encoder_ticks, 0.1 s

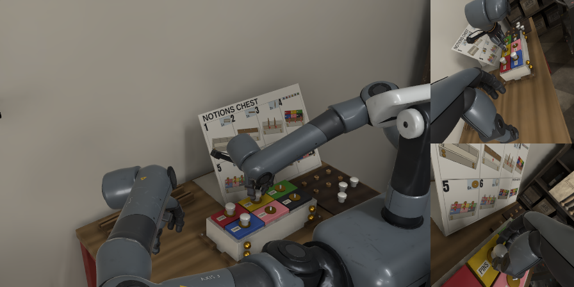R joints 98 43 -98 107 80 -99 149, 562 -90 119, 0 0 -100, 38 -92 0, 21, tips 16 28 124, 25 67 124, 6 65 125, -14 43 56. L joints 90 116 -83 136 125 -50 -28, 438 260 209, 1 0 -100, -52 85 0, 66, tips 17 -6 124, 27 -88 125, 6 -88 125, -13 -40 67. Torso joints 591. Base. Camera -333 623 936, 73 -47 -50, -54 -84 0
3167,2543,939,3268,2955,922,3747,21,16,28,124,25,67,124,6,65,125,-14,43,56,3074,3370,1104,3596,3471,1475,1730,66,17,-6,124,27,-88,125,6,-88,125,-13,-40,67,591,0,0,2048

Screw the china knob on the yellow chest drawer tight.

3167,2589,921,3334,2870,985,3639,24,15,26,124,25,69,124,6,67,125,-14,42,57,3075,3370,1104,3596,3471,1475,1731,66,17,-6,124,28,-88,125,6,-88,125,-13,-40,67,591,0,0,2048
